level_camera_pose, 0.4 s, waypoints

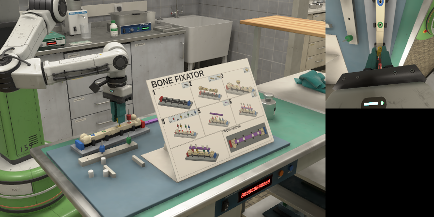R -155 514 1164, 0 100 -1, -79 1 61, 15. Base. Camera 599, 0 38 93, 100 0 0
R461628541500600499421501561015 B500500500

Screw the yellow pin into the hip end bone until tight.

R461629541500600500455501589025
